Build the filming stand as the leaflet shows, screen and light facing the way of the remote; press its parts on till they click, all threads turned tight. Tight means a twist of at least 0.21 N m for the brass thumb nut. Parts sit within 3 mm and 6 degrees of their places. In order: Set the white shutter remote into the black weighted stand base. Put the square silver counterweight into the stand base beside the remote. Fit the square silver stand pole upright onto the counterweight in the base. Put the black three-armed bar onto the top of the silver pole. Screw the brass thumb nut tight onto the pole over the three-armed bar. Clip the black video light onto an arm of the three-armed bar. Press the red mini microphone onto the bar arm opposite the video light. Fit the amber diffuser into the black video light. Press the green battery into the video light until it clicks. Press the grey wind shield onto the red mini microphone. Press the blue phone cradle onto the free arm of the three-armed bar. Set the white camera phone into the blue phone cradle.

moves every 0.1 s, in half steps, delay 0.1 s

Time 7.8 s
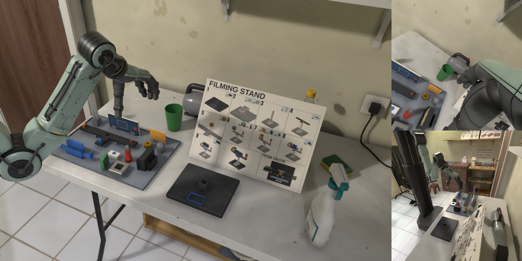C538 R456642467500600500551500586115t519487648i527625649m505626650r484626645e391644407

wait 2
Ri501500500m501500500r500488501
Ri502500500m502500500r500451492
Ri503500500m502500500r502430465
Rm502500500r503439437
Rr504471444
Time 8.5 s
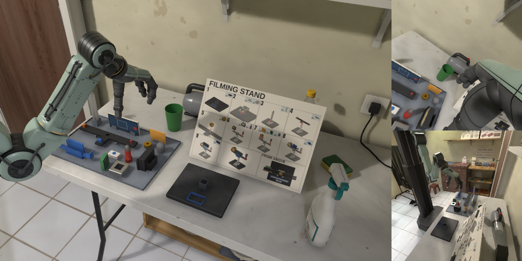C538 R456642467500600500551500586115t519487648i530625649m507626650r483564625e391644407

hold
Rr500500491
Ri500499500
R489516503500502500500t500504501i500494501m500496500
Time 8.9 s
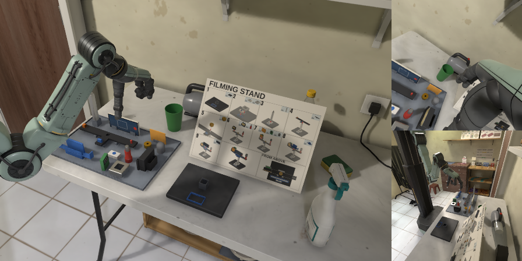C538 R456642467500600500551500586115t519487647i530625649m508626650r487549581e391644407

R470542510500506500500t500507501i500491501m500493500
R455562517500510500500t500510501i500489500m500490500
R446576520500512500500t500510500i500489500m500489500
R441582520500514500500t500510500i500489500m500489500
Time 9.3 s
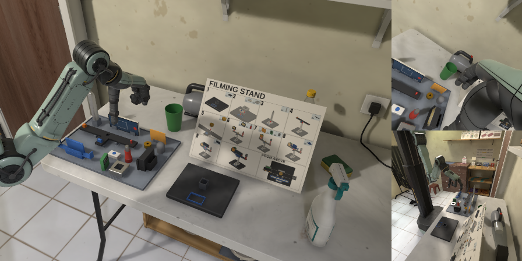C538 R448652470500600500556500583100t520496649i530613650m508617650r487549580e378649403

R441584520501514499500t500511500i501490500m500489500
R442582519501512499500t500511500i501489500m500489500
R442582519500512500500t500512500i500489500m500489500
R443582520500512500500t500511500i500489500m500489500
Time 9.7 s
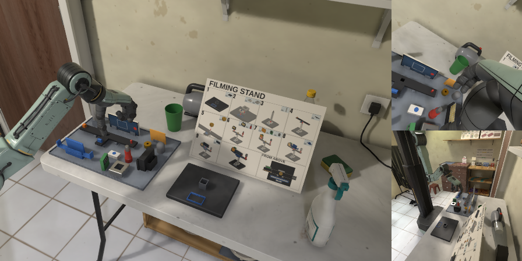C538 R435671474500600500564500577074t520509649i531600650m508603650r487549580e363653394

R446578520501512499500t500510500i500489500m500489500
R452568517501510499500t500510500i500495500m500490500
R462554513500508500500t500508500i500496500m500495500
R477532509501506501500t500502500m500496500
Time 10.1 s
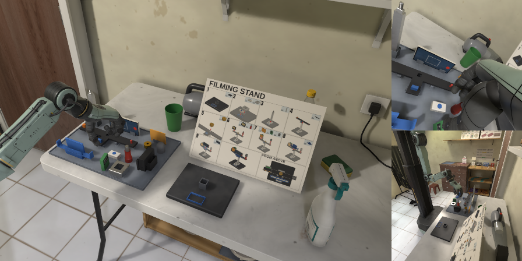C538 R424687478500600499570500571049t520521649i531589650m508590650r487549580e356653388

R492512503t500498500i500499500m500499500
Rt500504499i500497499m500496499r500500498
Rt500501500i499500500m500499500r500500499
R500500500t500504500i500498500m500498500
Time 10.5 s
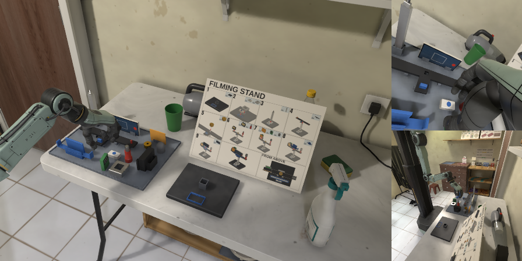C538 R422690479500600500572500570043t520524648i531586650m508587649r487549579e355653387

R510512507t500500501i500501500m500501500r500500501
R521532518
R526550523t500499500
R521560518501500499500
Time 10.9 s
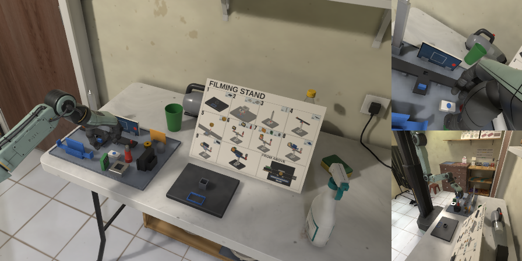C538 R425695481500600500572500570043t520525649i531587650m508587649r487549580e357653390

R513556510
R504544501
R500526500
R499510499
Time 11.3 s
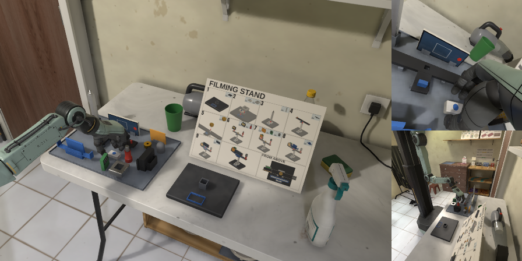C538 R427706483500600500572500570044t520524649i531587650m508587649r487549580e357653390

hold
hold
R500500500t500501500i500501500
Rt500505500i500497500m500497500
Rt500506500i500496500m500496500
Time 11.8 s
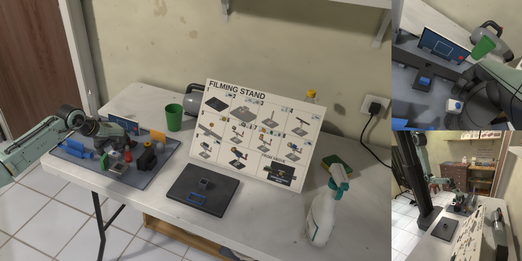C538 R427706483500600500572500570043t520525649i531588650m508587649r487549580e357653390

hold
Rt500504500i500496500m500496500
Rt500504500i500496500m500496500
Rt500504500m500496500
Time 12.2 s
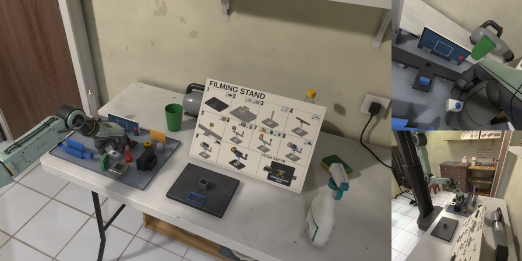C538 R427706483500600500572500570032t520531649i531582650m508582649r487549580e357653390

Rt500504500i500496500m500496500
Rt499504500i500496500m500496500
Rt499504500m500496500
Rt499500500i500496500m500501500
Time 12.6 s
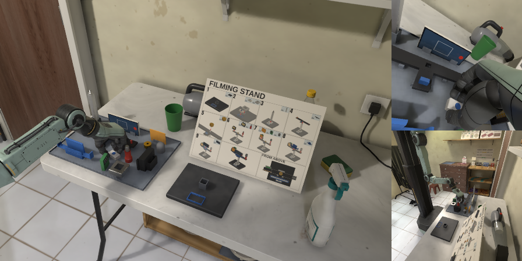C538 R427706483500600500572500570024t520535649i531577650m508578650r487549580e357653390

Ri500496501
hold
Rt501507498i500500499m500497499
Rt502514496i499497498m500494498r500500497
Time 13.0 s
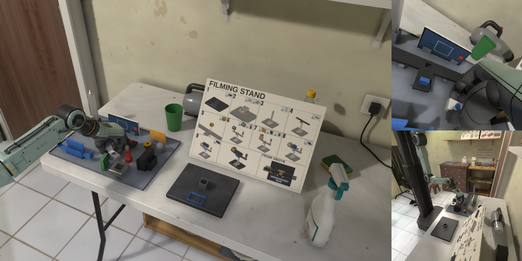C538 R427706483500600501572499570024t519534649i531575651m508580650r487549580e357653390

Rt502521494i499493497m500491497r500500496
Ri498491497m500491497
R500496500r500500496
R500490500t501517495
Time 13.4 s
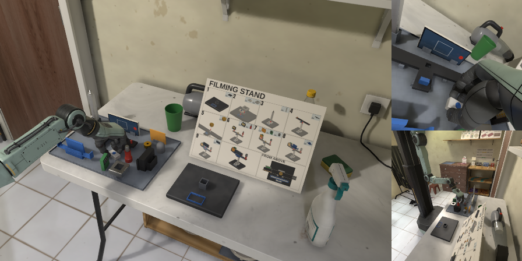C538 R427706483500600500572500570020t520538648i531576650m508578649r487549576e357653390

R500474500r500500497
R500454500r500500497
R503430500
R507410496r500501497
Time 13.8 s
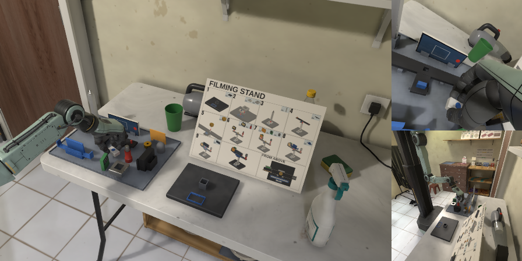C538 R427698483500600501572499570020t520538648i530576650m508578649r487549572e358653391

R523408486
R542416472r500501497
R563442456499496501500
R579474446499494501500r499501498
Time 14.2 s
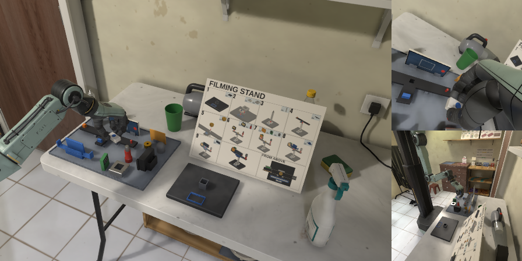C538 R434679479501600501571499570020t520538648i530576650m508578649r487550569e362653394

R587496440497494500500
R589508439499494499500
R587512440500494500500
R585514440500496500500
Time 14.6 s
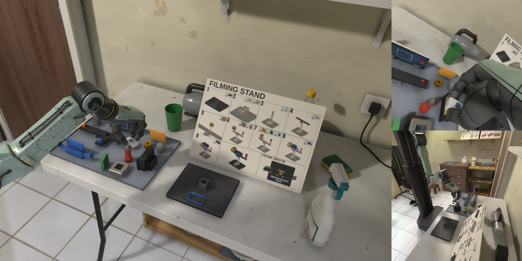C538 R453679465500600500567500574020t520538648i530576650m508578649r486551568e370652396

R586514439499496499500
R587514440499496499500
R587514440499496499500
R585514440499496499500
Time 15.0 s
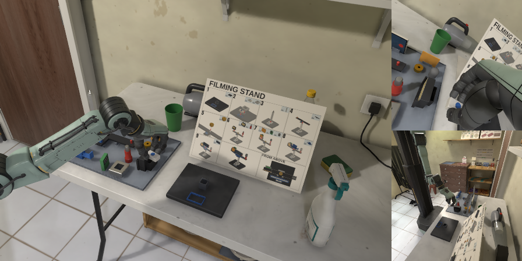C538 R473682452499600500565500576020t520538648i530576650m508578649r486551568e382649396

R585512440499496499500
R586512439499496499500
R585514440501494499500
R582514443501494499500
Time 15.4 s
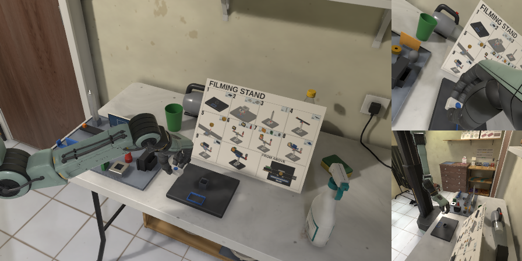C538 R492685438499600500562500579020t520538648i530576650m508578649r486551568e397644394

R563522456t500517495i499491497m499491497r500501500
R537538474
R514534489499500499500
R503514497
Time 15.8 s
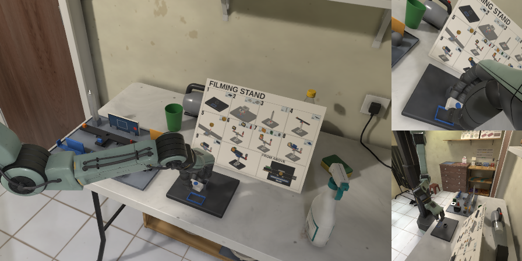C538 R504692430499600500560500580020t520538648i530575649m507578649r486551567e405639392

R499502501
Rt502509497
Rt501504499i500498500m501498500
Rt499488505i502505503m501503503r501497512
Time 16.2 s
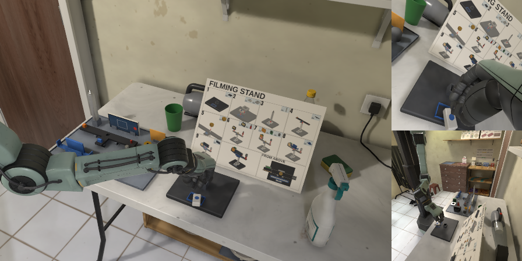C538 R504693430500600500560500580000t520554644i529568647m507569646r486552567e405640392

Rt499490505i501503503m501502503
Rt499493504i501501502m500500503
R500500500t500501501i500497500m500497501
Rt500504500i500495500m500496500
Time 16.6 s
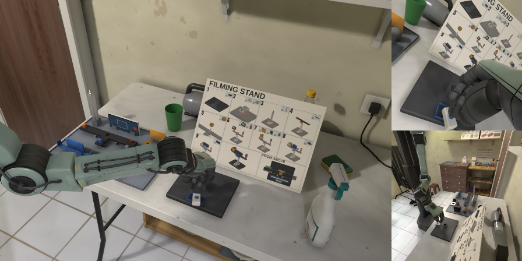C538 R504693430500600500560500580006t519545648i531570650m508570650r487549579e405640392

Rt500500501i500499500m500500499
R501500499499512499500t500493500i500504500m500505500
R501502496497526500500t500489500i500509500m500509500
R500502497494534500500t500487500i500511500m500510501
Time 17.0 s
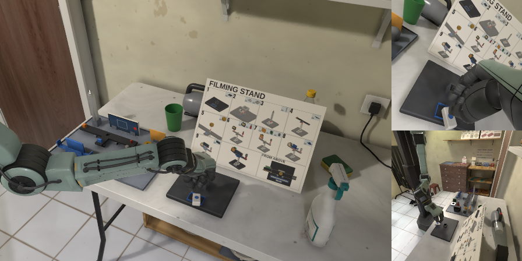C538 R504693429500600499565500576008t519544649i531570650m508571649r487549579e403641392

R501502496494536500500t500487500i500512500m500511500
R501504496494536500500
R503504494494536500500
R503504494493536499500
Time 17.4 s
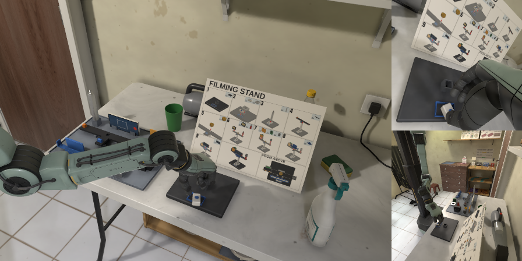C538 R505694428499600496583503555034t519530649i531583650m508583650r487549579e398643394

R503502497493534499500
R503502497493534499500
R501504496494536500500
R501504496494536500500
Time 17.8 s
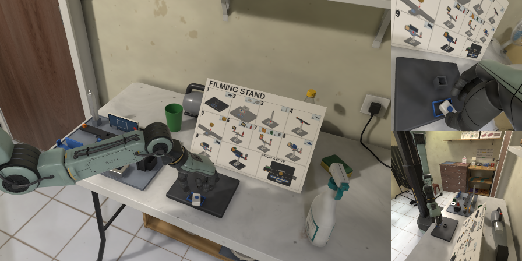C538 R505694427497600492595505530035t519529649i531584650m508583650r487549579e397643397

R503504497493534499500
R503504497493534499500
R501506496494532500500
R501512496497522500500
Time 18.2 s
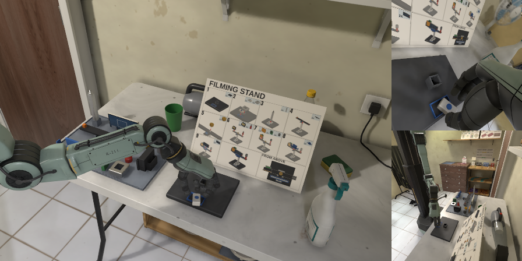C538 R506695426495599489600505503035t519529649i531584650m508583650r487549579e397643400

R501518496
R499522496
R497524494
R497516497
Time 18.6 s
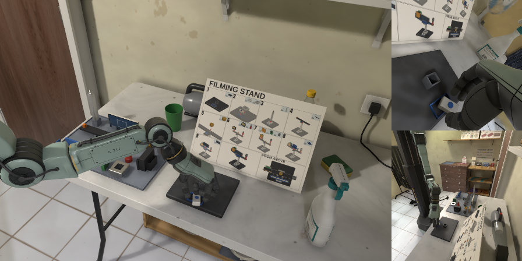C538 R506700425494599488600506496035t519529649i531584650m508583650r487549579e397643400

R500506500
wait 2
Rt500502500
Rt500506500i500496500m500496500
hold
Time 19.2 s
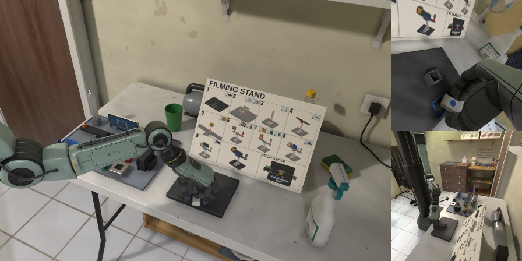C538 R506701425494599488600505497035t519530649i531584650m508583650r487549579e397643400

Rt500505500i500496500m500495500
Rt500504500i500496500m500495500
Rt500504500i500496500m500495500
Rt500504500i500496500m500495500
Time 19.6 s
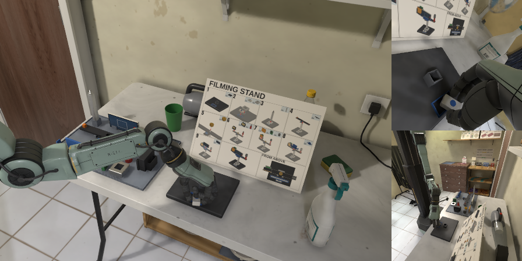C538 R506701425494599488600505497023t519536649i531578650m508578650r487549579e397643400

Rt500502500i500499500m500499500
Rt501509497i499497499m500497498r500500498
Rt502517495i499494498m500494497r500500496
Rt502519493i499492497m499491496
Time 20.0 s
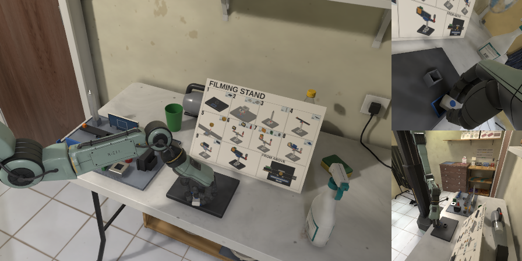C538 R506701425494599488600505497021t520537649i530577650m508577650r487549578e397643400

R500494500t501518494i499491497r500500496
R500488500i499490497m499490496r500500497
R500472500r500500497
R499456501r500501497
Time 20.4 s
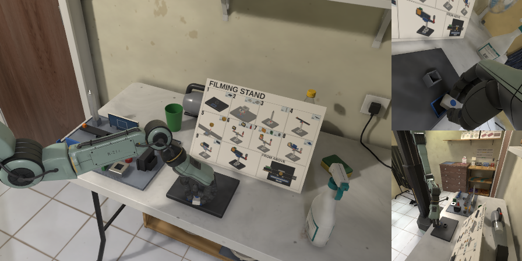C538 R506699425494599488600506497019t519538648i531577650m508576649r487549574e397643400

R500458503501490501500
R501474501504476501500r500501497
R501488501507466501500
R500494503507464501500r500501497
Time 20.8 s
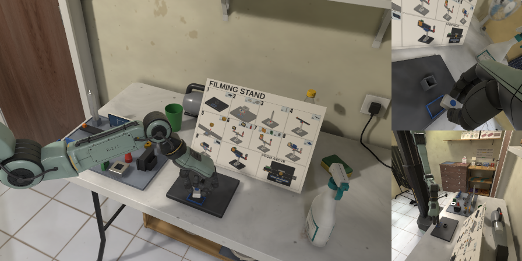C538 R506692425495599490599506509019t519538648i531577650m508576649r487550570e397643398

R501496501507464501500
R501496501508464500500
R501498501508464500500r499501499
R501498501508464503500
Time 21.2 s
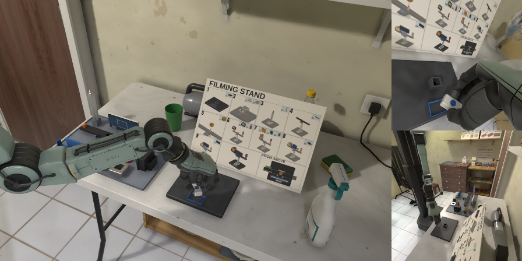C538 R506691426497600494593505537019t519538648i531577650m508576649r487551568e398643395

R503498503508464503500
R501500501508464500500
R501500501508464500500
R500498503508464503500
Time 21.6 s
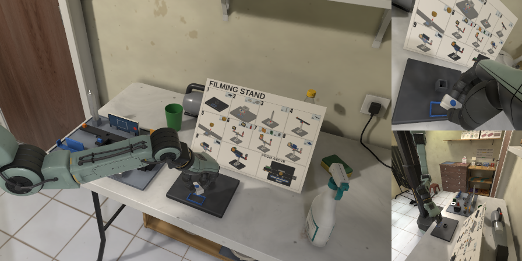C538 R506691427497600499578503562019t519538648i531577649m508576649r486552567e403640392

R501500501508464503500
R501500501507464501500
R501500501507464501500
R501500501508464503500
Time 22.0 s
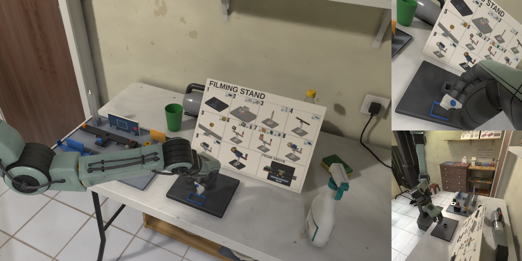C538 R507691428496600503558500582019t519538648i531577649m508576649r486552567e411636390

R501514501507472501500
R503530503504486501500
R500528503501494501500
hold
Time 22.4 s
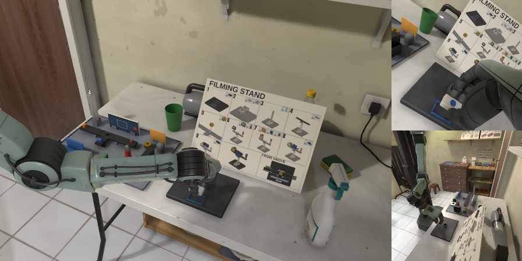C538 R507695428494600507543497590019t519538648i531577649m508576649r486552567e417632389

hold
R499508499500500497500
R499520499
R499524499503498497500
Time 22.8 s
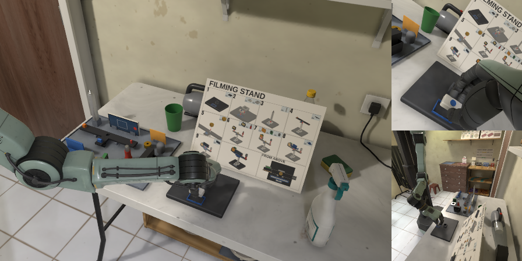C538 R507697428495600507542496591019t519538648i531577649m508576649r486552567e416632389

R500522500
R497518500
R500512500
R500508500
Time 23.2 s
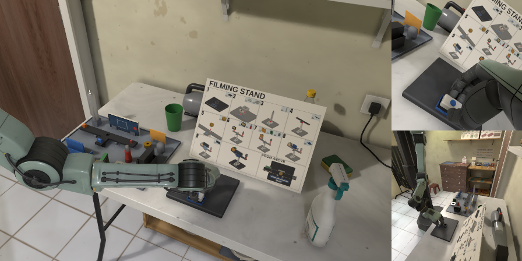C538 R507702428496600508541494591019t519538648i531577649m508576649r486552567e417632389

hold
hold
hold
Rt501513496i499493498m500493497
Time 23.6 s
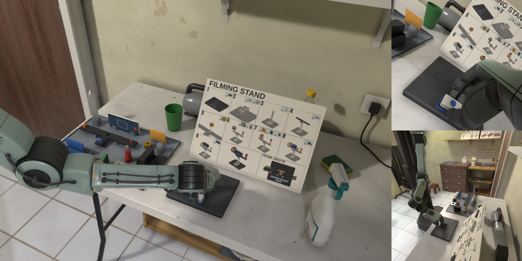C538 R507702428496600508541495591019t519538648i531576649m508576649r486552567e417632389

R500502500t500505499i500498499m500498499
Rt500499500i500501500m500501500
R500500500
R499496499i500501500m500501500
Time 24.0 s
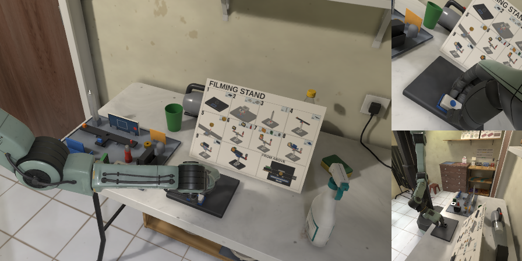C538 R507702428496600508541494591023t519535648i531578649m508577649r486552567e417632389

R497494497t500500499i500501500m500501500
R497488494t500498500i500503500m500503500
R496480493t500492500i500507500m500508500r500499503
R496476493t500488500i500510500m500510500r500499506
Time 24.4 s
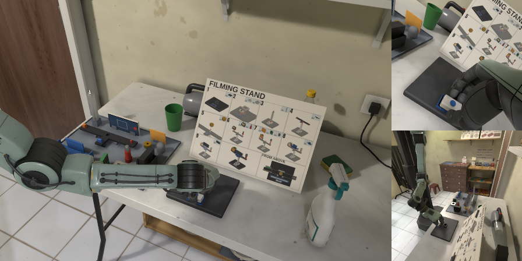C538 R506700427496600508541494591029t519533648i531581650m508581650r486551568e416633388

R496470493t500487500i500512500m500511500r500499506
R487454501t500488500i500512500m500511500r501499507
R472446511500498500500t500489500i500512500m500511500r501499506
R446462526499488499500t500489500i500511500m500511500r500498505
